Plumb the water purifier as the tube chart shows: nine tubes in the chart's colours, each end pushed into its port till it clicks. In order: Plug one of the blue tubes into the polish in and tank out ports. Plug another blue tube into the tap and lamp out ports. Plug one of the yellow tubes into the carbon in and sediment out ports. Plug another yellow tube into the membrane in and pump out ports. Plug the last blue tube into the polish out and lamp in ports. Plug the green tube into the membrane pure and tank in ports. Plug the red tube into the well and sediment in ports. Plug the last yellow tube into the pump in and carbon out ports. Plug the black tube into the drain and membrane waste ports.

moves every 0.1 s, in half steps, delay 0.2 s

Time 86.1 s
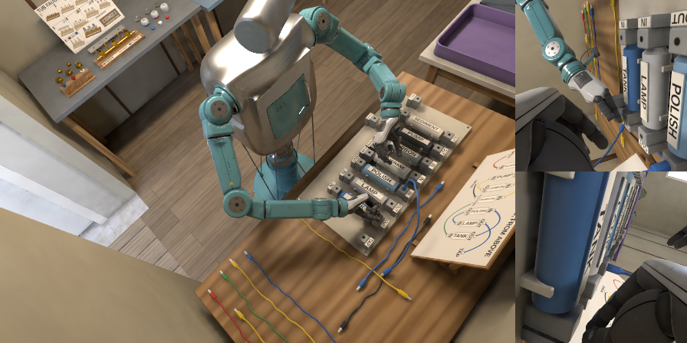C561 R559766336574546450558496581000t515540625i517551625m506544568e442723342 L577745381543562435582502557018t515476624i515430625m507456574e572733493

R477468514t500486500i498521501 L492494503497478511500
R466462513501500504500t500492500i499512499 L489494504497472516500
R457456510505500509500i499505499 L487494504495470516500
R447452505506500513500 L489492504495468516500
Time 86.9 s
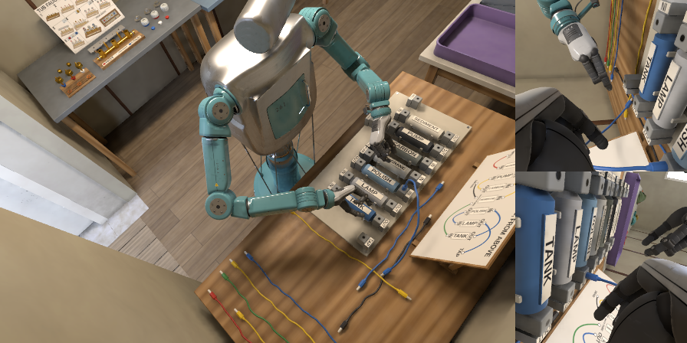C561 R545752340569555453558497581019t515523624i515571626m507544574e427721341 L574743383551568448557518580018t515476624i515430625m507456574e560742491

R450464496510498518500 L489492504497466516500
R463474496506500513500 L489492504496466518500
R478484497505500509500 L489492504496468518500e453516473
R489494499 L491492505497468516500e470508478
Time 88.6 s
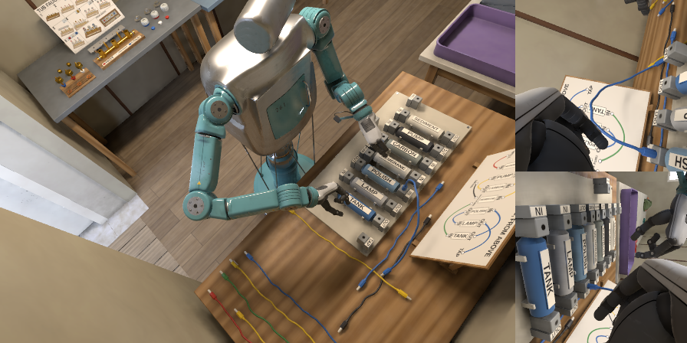C561 R528741338558571459558500582018t515524624i515571626m507544574e416708335 L568739386549583475490534594018t515476624i515430625m507456574e541750476

B531458453
B530461456
B525468464
L503500503499500503500 B516479476
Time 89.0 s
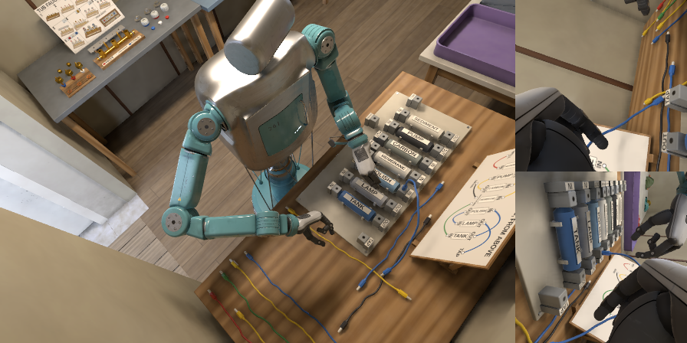C561 R508742310552571452568500573018t515524624i515571626m507544574e398708323 L554739353546583469503534594018t515476624i515430625m507456574e540750447

L501498504 B506492490
hold
hold
hold
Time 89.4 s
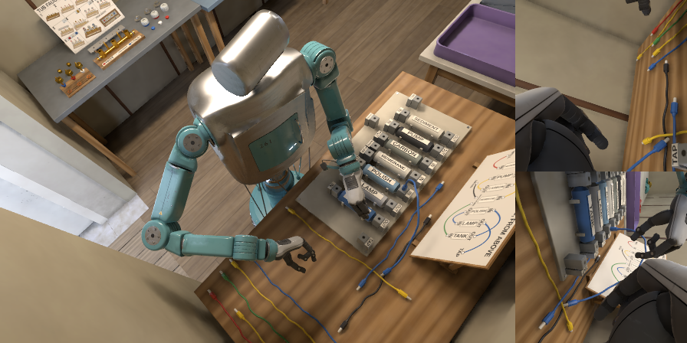C561 R495742294548571448573500568018t515524624i515571626m507544574e386708316 L544739333543584465510534594018t515476624i515430625m507456574e537750429

hold
hold
hold
L500502494501496502500e502498493
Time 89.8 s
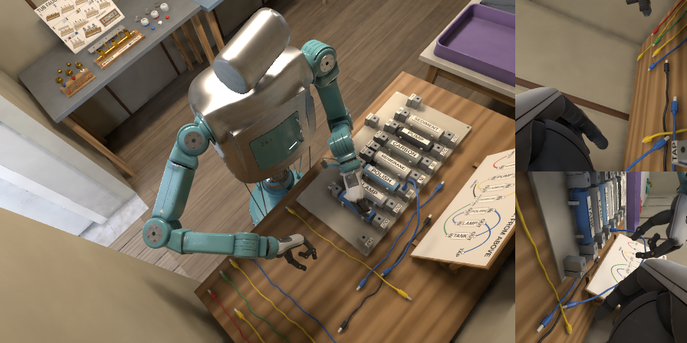C561 R496742295548571448573500568018t515524624i515571626m507544574e387708316 L545739335542584465509534593018t515476624i515430625m507456574e538750430

L499504484499492504500e506496485
L497506472500488506500e504492473
L497510461499482511500e503490459
L497512448501476515500e504484448
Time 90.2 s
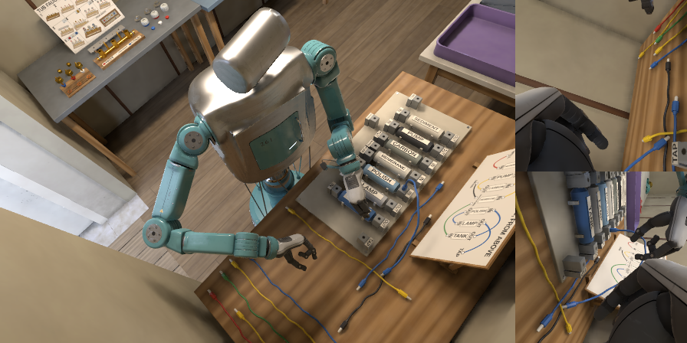C561 R496742296548571448573500568018t515524624i515571626m507544574e387708316 L545739334542584466507534594018t515476624i515430625m507456574e538750428

L497516442499472517500e505478439
L496514438499470517500e506472437
L496516438499470517500e504470437
L501518441499470515500e501468441
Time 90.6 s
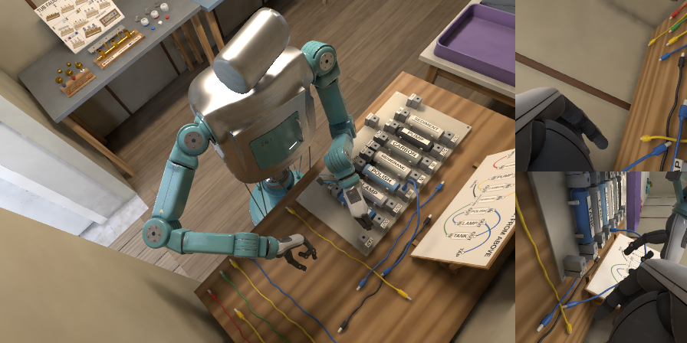C561 R496742295548571448573500568018t515524624i515571626m507544574e387708316 L544742323539588473487534593018t515476624i515430625m507456574e539746417

L506524448499470515500e497472448
L513530456499472517500e499474458
L518536465499472517500e502476468
L527544472498476513500e508480478
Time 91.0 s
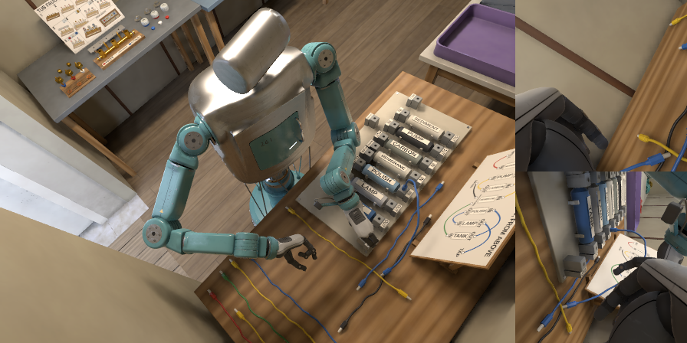C561 R496742295548571448573500568018t515524624i515571626m507544574e387709316 L544746312534592481465532588018t515476624i515430625m507456574e539740404

L532550477499480511500e504488486
L531548479498488507500e501494491
L526542483499494504500e508492493
L519532487499496503500e515490495
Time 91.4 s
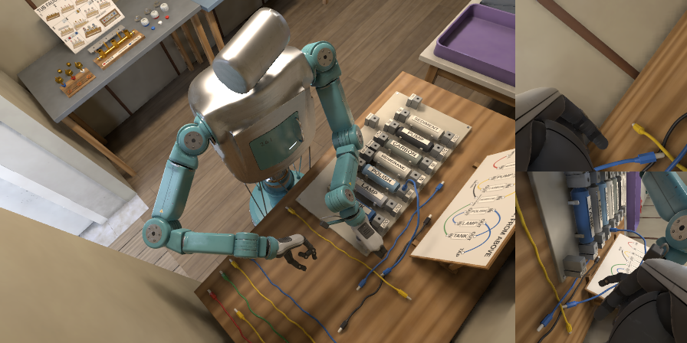C561 R496742295548571448573500568018t515524624i515571626m507544574e387708316 L549756304526596487443526578018t515476624i515430625m507456574e540735399

L512520492e514492497
L508510497
hold
L500500500
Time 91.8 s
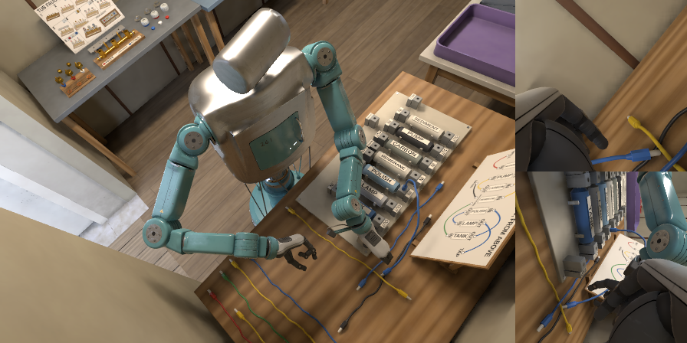C561 R496742295548571448573500568018t515524624i515571626m507544574e387709316 L553763301524596487440525576018t515476624i515430625m507456574e542733397

hold
L499502498
L502506493504504501500
L508514485509510501500
L512526473515516501500
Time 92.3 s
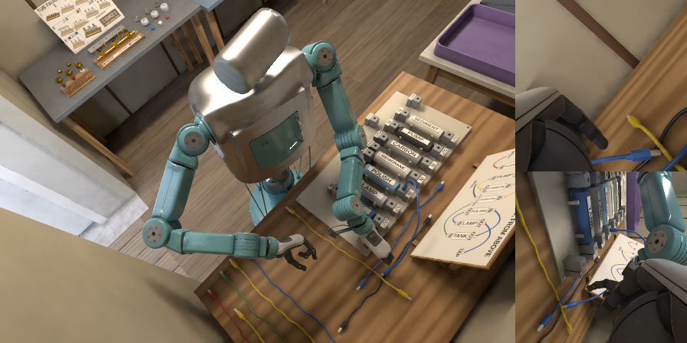C561 R496742295548571448573500568018t515524624i515571626m507544574e387708316 L553764301524596487440525576018t515476624i515430625m507456574e542733397

L515536463519520500500e511452458
L517538463519520500500e512444454
L518538471517516501500e503450459
L514540485509510501500e497468472
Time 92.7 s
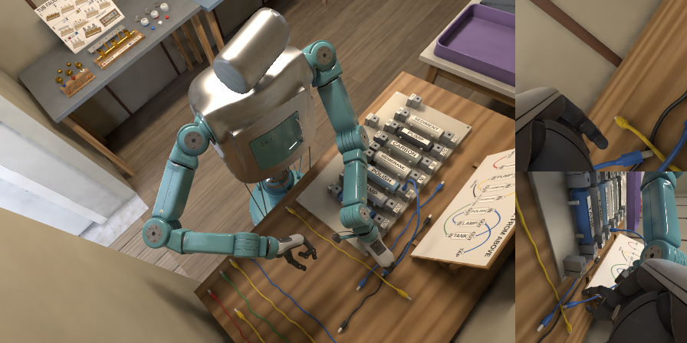C561 R496742295548571448573500568018t515524624i515571626m507544574e387708316 L555769296523597495449517584018t515476624i515430625m507456574e543727392

L511536494503504501500e497482486
L508528499e499490492
L506520500e500494494
L504510499e499498498
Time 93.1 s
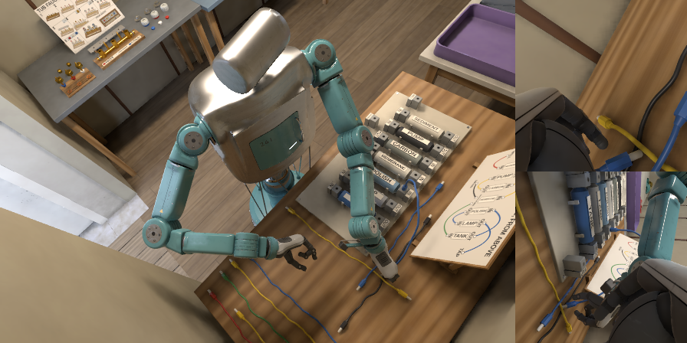C561 R496741295548571448573500568018t515524624i515571626m507544574e387708316 L559778292523597501456509589018t515476624i515430625m507456574e543719385

hold
hold
hold
L502502499500504506500t500498500i500502500
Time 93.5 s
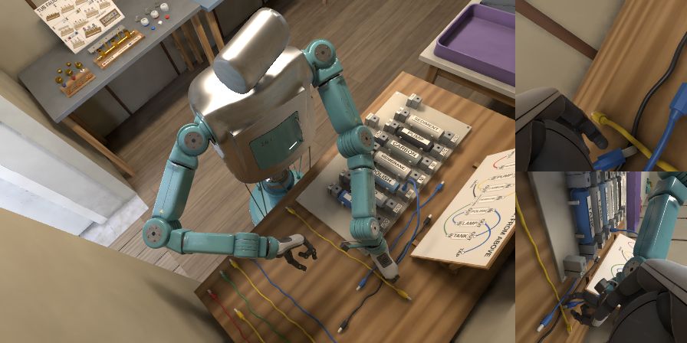C561 R496742295548571448573500568018t515524624i515571626m507544574e387708316 L559780292522597501456509589018t515476624i515430625m507456574e543719384

L502502499500508513500t500495500i500504500
Li500504500
L500500500499502504500t500496500i500505500
Lt500496500i500505500
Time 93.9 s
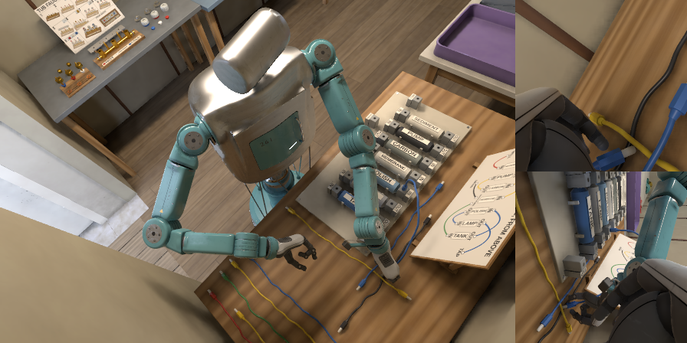C561 R496742295548571448573500568018t515524624i515571626m507544574e387708316 L559780292518598500458507590015t515474624i515432625m507456574e544719385

Lt500496500i500505500
Lt500496500i500505500
Lt500496500i501505500
Lt500501500i500501500
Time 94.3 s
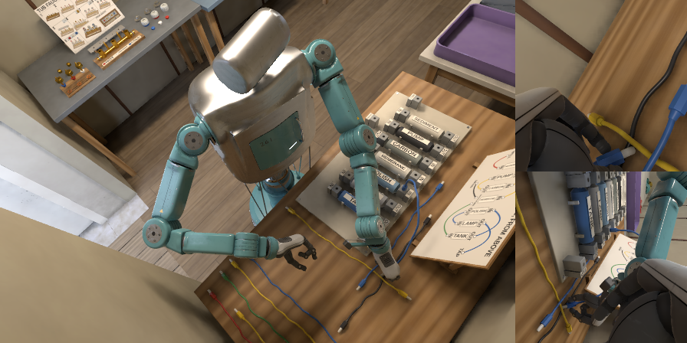C561 R496742295548571448573500568018t515524624i515571626m507544574e387708316 L559780292516599500458507591006t515468624i515438625m507456574e545719385

Lt501494498i501506498m500500499
Lt501487496i502512496m500500497
Lt502483494i503516494
L500494500m500500497e510494499
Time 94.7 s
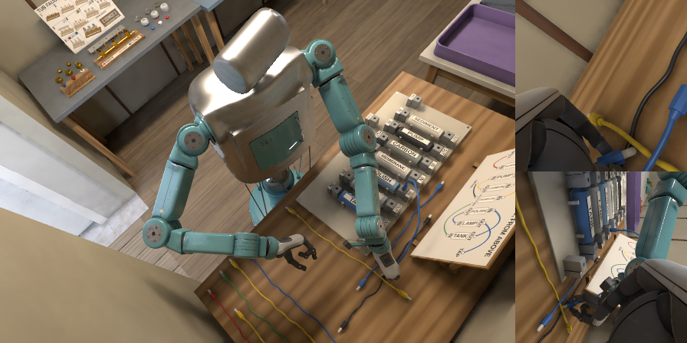C561 R496742295548571448573500568018t515524624i515571626m507544574e387708316 L559780292516599500458507591004t515467624i516440625m507456574e545719385

L500486500t501484495i502516494m500500497e515490501
L501476502m500500497
L501464502m500500497
L499456504501504496500
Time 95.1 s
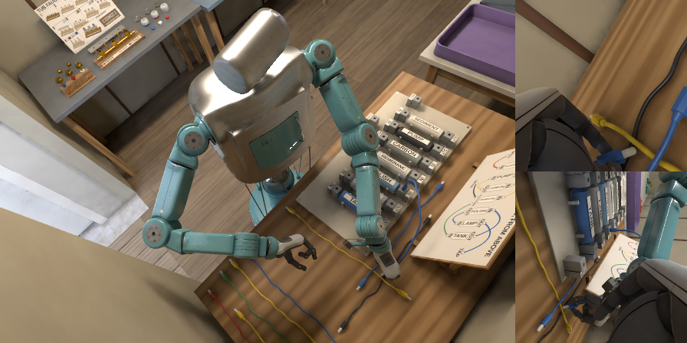C561 R496742295548571448573500568018t515524624i515571626m507544574e387708316 L559779292516599500458507591003t515466624i516441625m507456570e546718385

L499454504499510492500t502484495i503516494m500500497
L498456507498516488500
L497456509497522484500m500500497
L497460511496526482500
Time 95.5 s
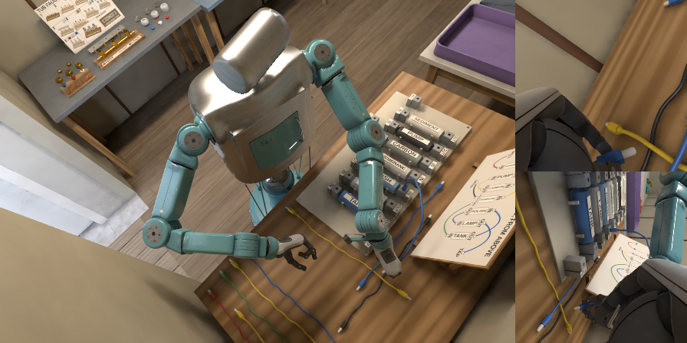C561 R496742295548571448573500568018t515524624i515571626m507544574e387708316 L559770292519598499462509592003t515466624i516441625m507456567e551717388

L497464511497528480500m500499497
L498468513497528478500
L497470518495530478500
L498476526495530478500
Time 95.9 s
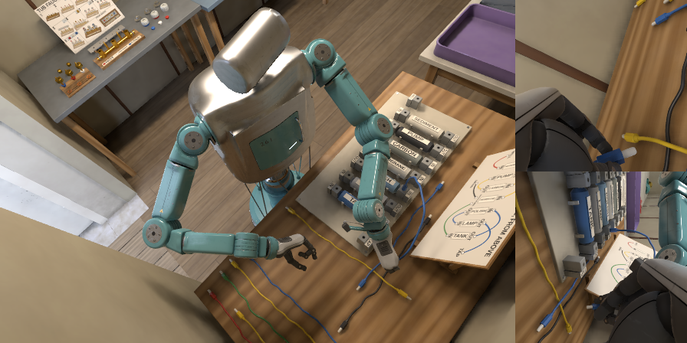C561 R496742295548571448573500568018t515524624i515571626m507544574e387708316 L559761295533594491484516597003t515466624i516441625m507455563e558718393

L499484534497528478500
L498488539497528480500
L499490540497530480500
L499492540497530478500
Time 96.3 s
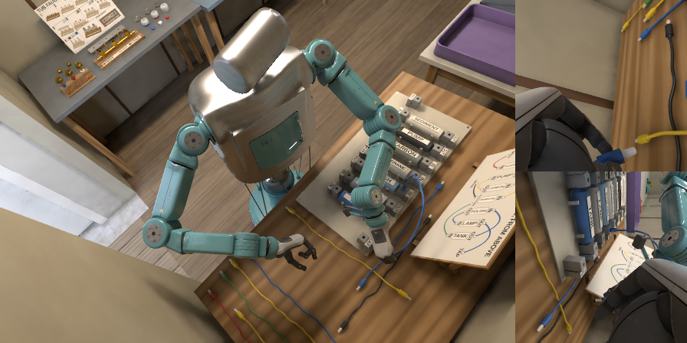C561 R496742295548571448573500568018t515524624i515571626m507544574e387708316 L559756299544588480505520598003t515466624i516441625m507455563e566718401

L499494542495530478500
L499494542495528478500
L499492542497528478500
L499492542497528480500
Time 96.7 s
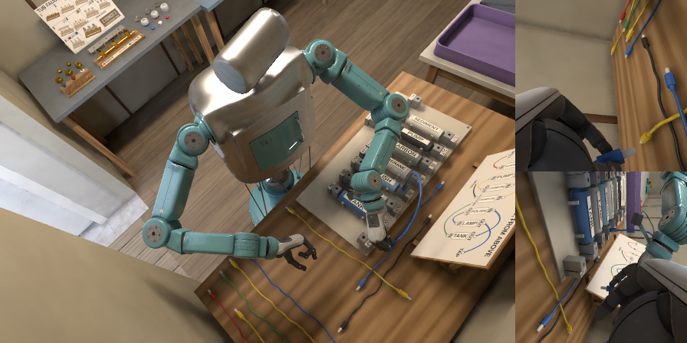C561 R496742295548571448573500568018t515524624i515571626m507544574e387708316 L559753309552578465533520592003t515466624i516441625m507455562e575718411

L499494542497530480500
L501498542497530478500
L501502542495530478500
L501508540495530478500
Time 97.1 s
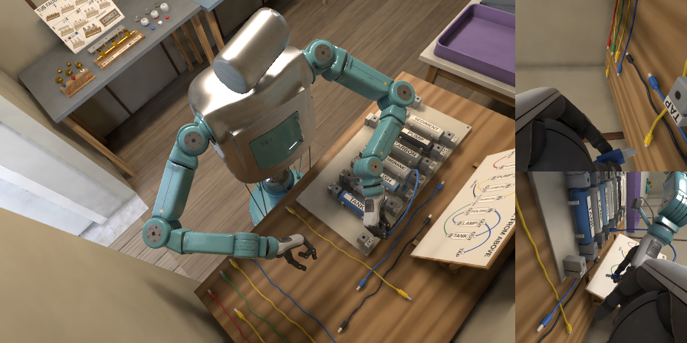C561 R496742295548571448573500568018t515524624i515571626m507544574e387708316 L559751318555568451555515582003t515466624i516441625m507455562e581715422

L501514540497528478500
L501520542497526480500
L501522542496524482500t503484495
L501520542497520486500
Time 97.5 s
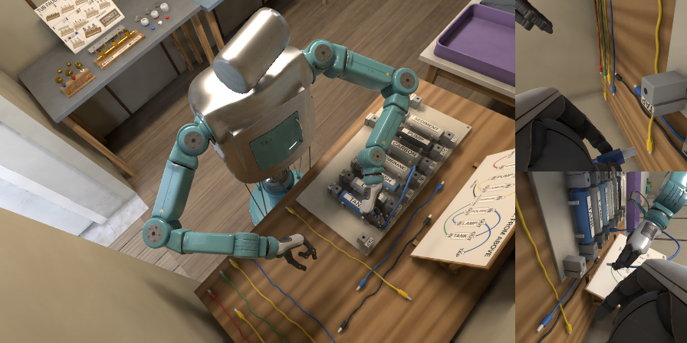C561 R496742295548571448573500568018t515524624i515571626m507544574e387708316 L559753326553557437573506568003t515466624i516441625m507455562e585712433

L501520540499514490500
L501514529
L500510519499504498500
L501504510500502500500
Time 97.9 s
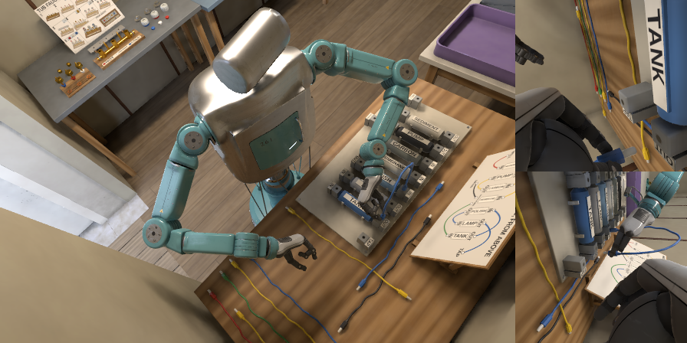C561 R496742295548571448573500568018t515524624i515571626m507544574e387708316 L559757334550550429582500558003t516466624i516441625m507455562e587711442

L501502504
hold
hold
hold
hold
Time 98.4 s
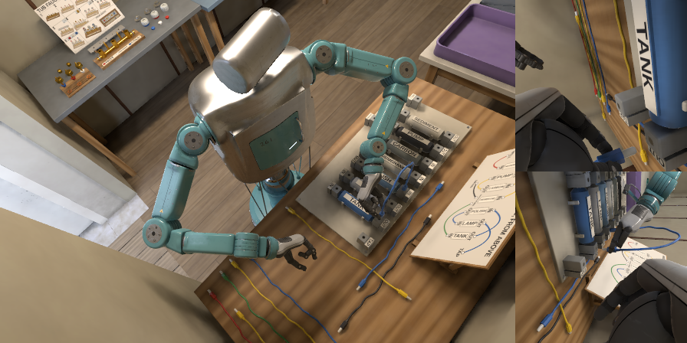C561 R496742295548571448573500568018t515524624i515571626m507544574e387708316 L559758336549550429582500557003t516466624i516441625m507455562e587711445

hold
L500512500503498503500
L500524500506498504500
L498524501
L498516501
L500512500
L500512500
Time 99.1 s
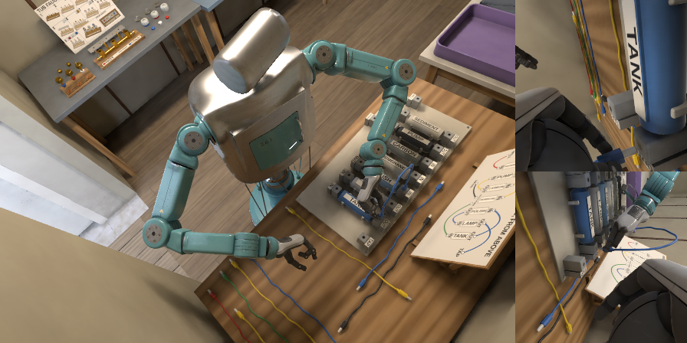C561 R496742295548571448573500568018t515524624i515571626m507544574e387708316 L559762336549553431582500558003t516466624i516441625m507455562e586712444

L501512502
L501514502
L503516503
L504518505
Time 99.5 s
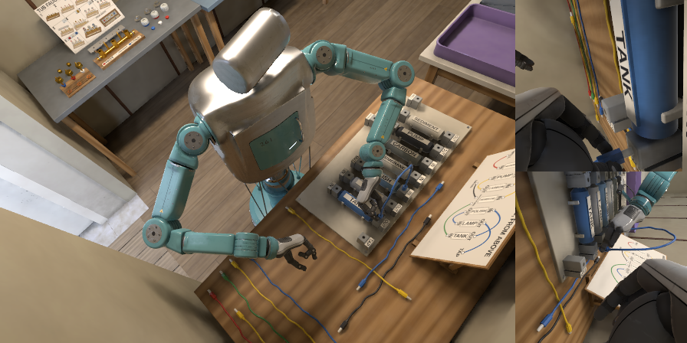C561 R496742295548571448573500568018t515524624i515571626m507544574e387708316 L559764336549553430582500557003t515466624i516441625m507455562e585714444

hold
hold
hold
L503506501t502492498i501508498
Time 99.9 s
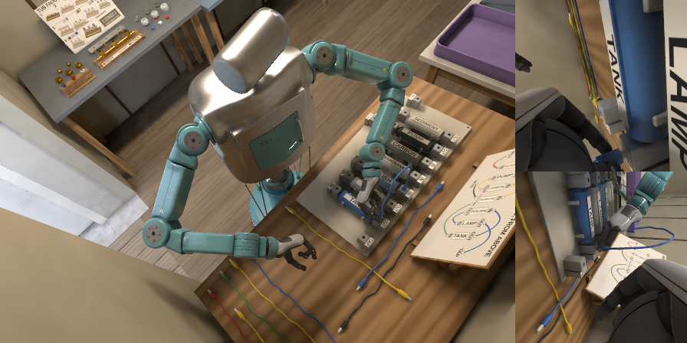C561 R495742295548571448573500568018t515524624i515571626m507544574e387708316 L559766336549552430582500557003t515465624i516440625m507455562e585715445

L502502499t500501500i500501500
L501494497503500503500i500499500
L501486496508500506500t500502500i500499500
L503474495514500510500t500502500i500498500
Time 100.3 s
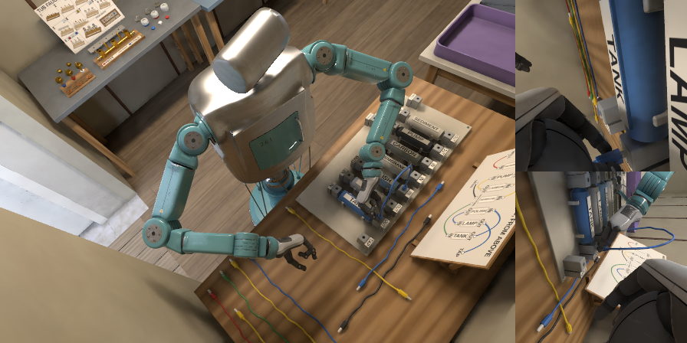C561 R495742295548571448573500568018t515524624i515571626m507544574e387708316 L559766336549553430582500557004t515466624i516440626m507455562e585715444

L503466495518500511500t500502500i500498500
L501478497513500508500
L499492498t500501500m500500502
L500500500503500501500m500503504
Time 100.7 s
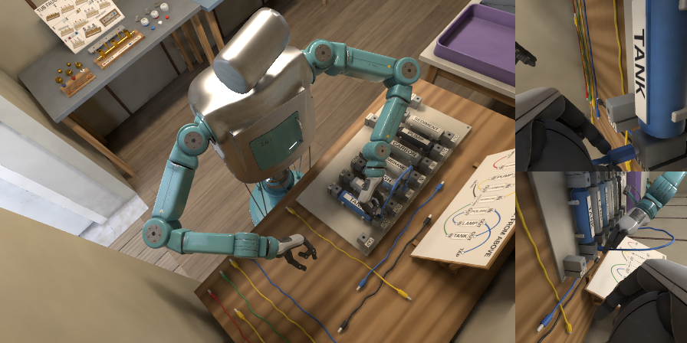C561 R496742295548571448573500568018t515524624i515571626m507544574e387708316 L559761336545562436582500557008t515469624i516437626m507455562e589706440

Lt501501500m500501505
Lm500502505
Lt500497500i500505499m499500508
Lt500495500i500507500
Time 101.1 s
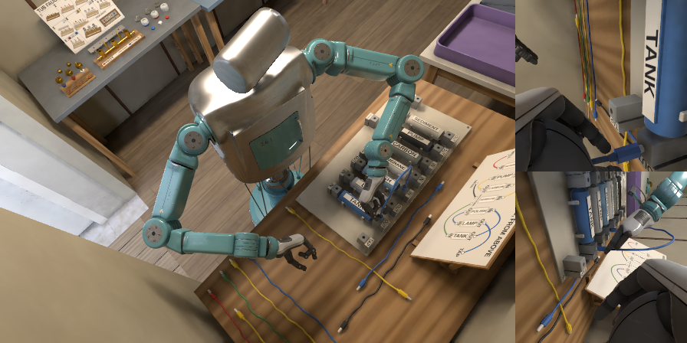C561 R496742295548571448573500568018t515524624i515571626m507544574e387708316 L559760336544564437582500558008t515470624i516436626m507457566e590704439

hold
Lt500496500i501506500
Lt500496500i501507499
Lt500496500i500502499
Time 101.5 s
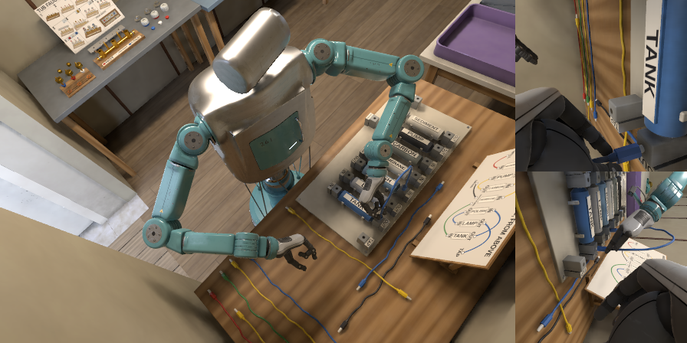C561 R496742295548571448573500568018t515524624i515571626m507544574e387708316 L559760336544564437582500558002t515466624i516442626m506457574e590704439

Lt500499499i500504499
Lt500494498i501508498m500500499
Lt501491497i502512496m500500497
Lt501490497i502512496
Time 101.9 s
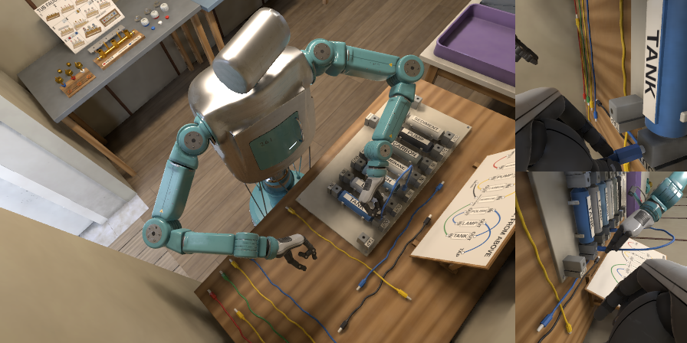C561 R496742295548571448573500568018t515524624i515571626m507544574e387708316 L559760335544564437582500557000t515464625i516444626m506457574e590704439

Lm500500497
Lt501490497m500500497
Lt501489497m500500497
L500504500i502512496m500500497
L501506502m500500497
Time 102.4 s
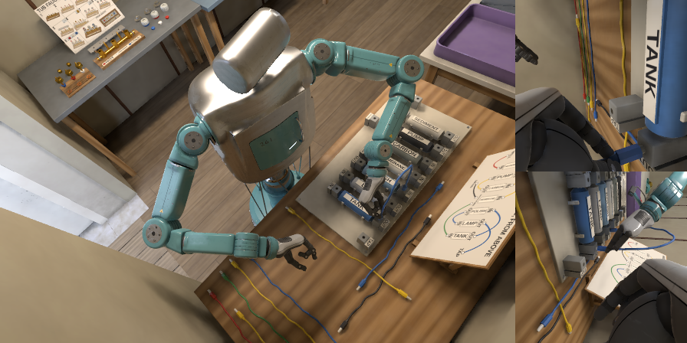C561 R496742295548571448573500568018t515524624i515571626m507544574e387708316 L559760335544564437582500557000t515464624i516446626m506457569e590704439

L501514504m500500497
L502520506t501488496m500500497
L504526507
L507530508i502513495m500499498
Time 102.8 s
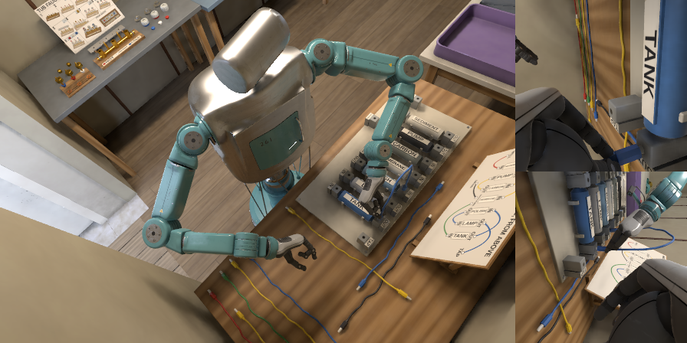C561 R495742295548571448573500568018t515524624i515571626m507544574e387708316 L559761336544564437582500557000t514464624i516446626m506457566e589705439

L507532508
L507532508
L507528508
L507530508
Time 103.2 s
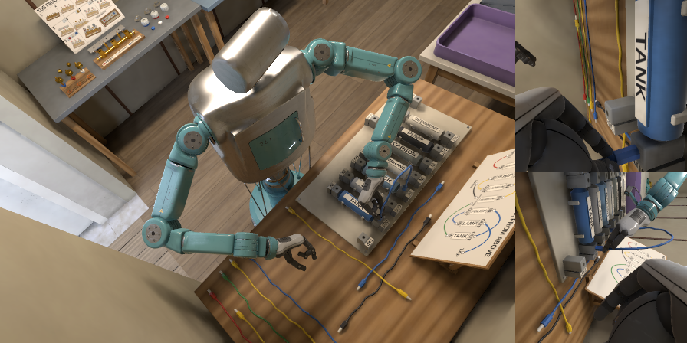C561 R495742296548571448573500568018t515524624i515571626m507544574e387708316 L559762336544563436582501557000t513463624i516445626m506456564e589706440

L507530508
Lt503494499i502510497
Lm500500501
Lm500500502
Lt503494498
L507528508t503499499i501505498m500500502
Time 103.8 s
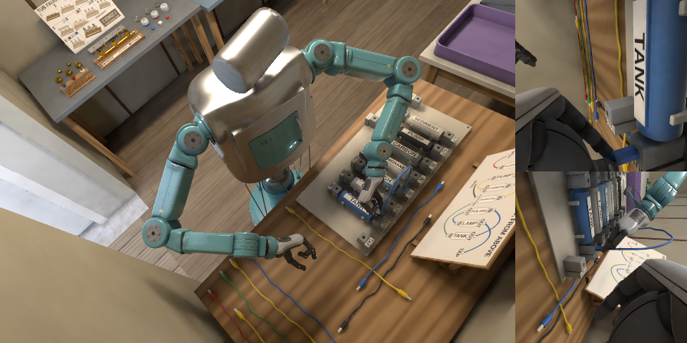C561 R495742296548571448573500568018t515524624i515571626m507544574e387708316 L559763336544562435582501557000t513463624i516443627m506456564e589707441

L506526506t503507500i500495499m500500502
L504522505504498501500t502512500i499488499m500502505
L501514504t501513500i499488499m500500504
L499492498497500499500i500491499m500500502
L492482501t500503501i500496500m500500502
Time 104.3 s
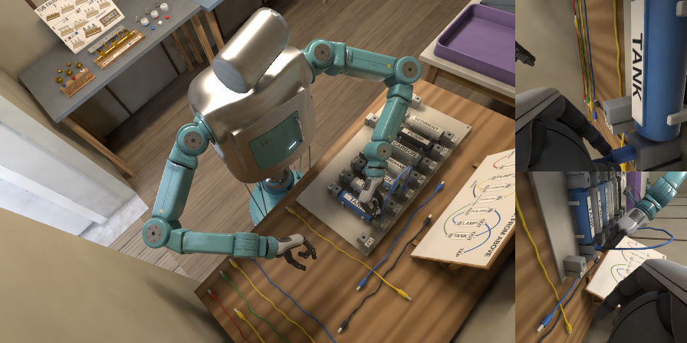C561 R495742295548571448573500568018t515524624i515571626m507544574e387708316 L559765337544564437582501557007t515468624i515437626m506456568e588707441

L487482511i500499500m500500502
L484478520i500502500m500500502e505488515
L478474535498500501500m500500502e506486525
L473470545m500500502
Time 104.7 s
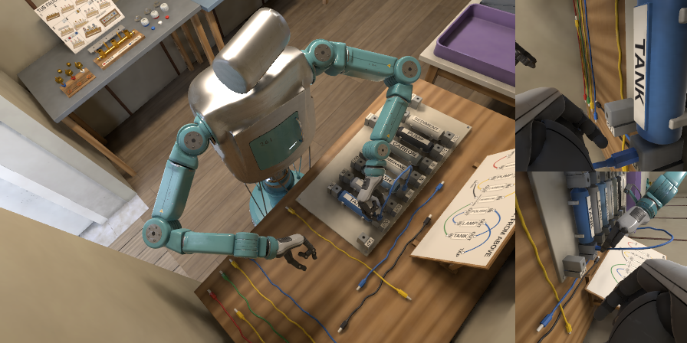C561 R496741295548571448573500568018t515524624i515571626m507544574e387708316 L558762338544563436582501557019t515476625i515429625m506457571e589707442

L475462551m500500502
L479454551
L487454549
L492460540
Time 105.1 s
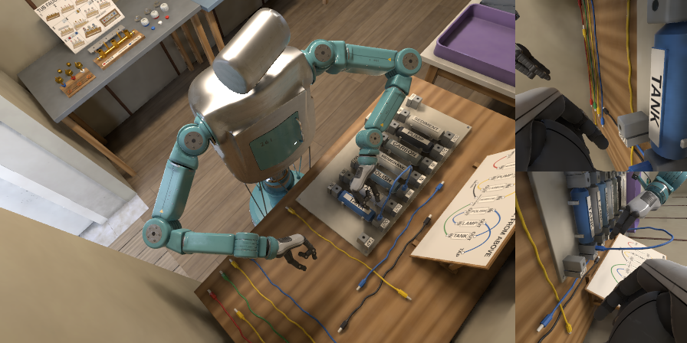C561 R496742295548571448573500568018t515524624i515571626m507544574e387709316 L553757345544562435582502557017t515476625i515430625m506457573e590703448

L499472528
L503482516
L503490508
hold
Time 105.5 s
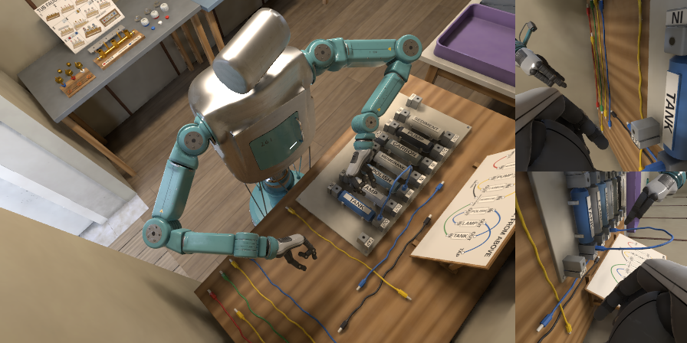C561 R496741295548571448573500568018t515524624i515571626m507544574e387708316 L551747355544562435582502557017t515476625i515431625m506457574e591698456

hold
hold
B499501495
B497501482
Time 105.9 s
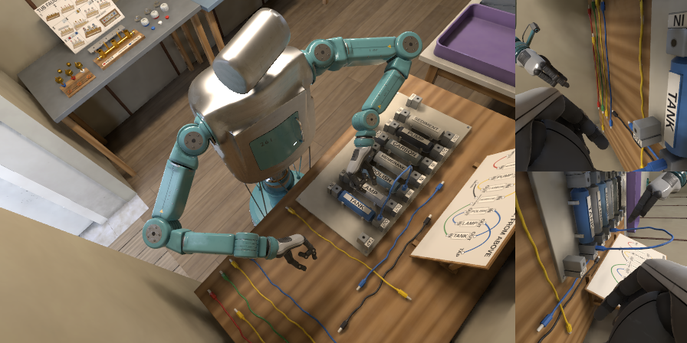C561 R496742295548571448573500568018t515524624i515571626m507544574e387709316 L551745356544562435582502557017t515476625i515431625m506457574e591697457

B494502464
B492503450
B491503444
B491503445
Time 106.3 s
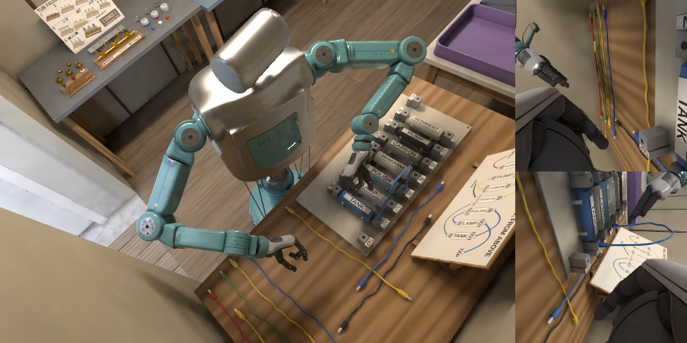C561 R485742295544571445578500562018t515524624i515571626m507544574e380709322 L546746351539562432586502551017t515476625i515431625m506457574e592697451

B493502453
B495501469
B498501486
B498500488
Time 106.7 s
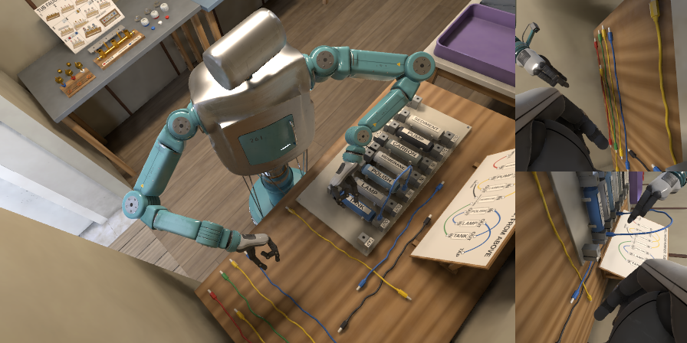C561 R466741296535571439587500550018t515524624i515571626m507544574e364708341 L533745343529562427593502538017t515476625i515431625m506457574e594697433

B495500474
B491500457
B489500446
B489500443
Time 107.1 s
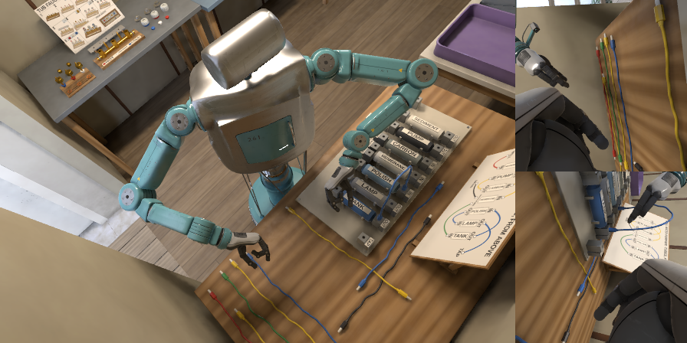C561 R455742298530571436590500543018t515524624i515571626m507544574e359709348 L526746339523563425595502530017t515476625i515431625m506457574e594697426

B490501449
B492501462
B496500480
hold
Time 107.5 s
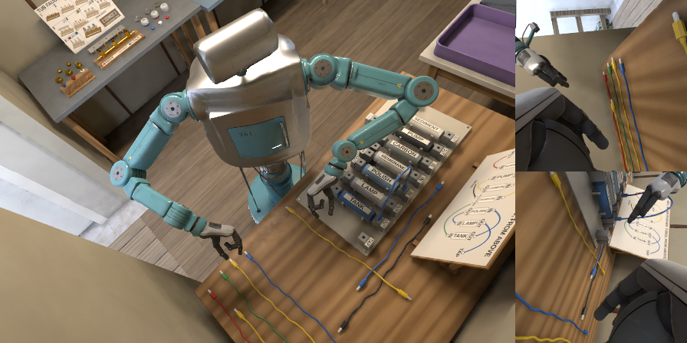C561 R433742305520571432596500528018t515524624i515571626m507544574e346708371 L510745335510562423599502514017t515476625i515431625m506457574e591697409

hold
hold
hold
hold
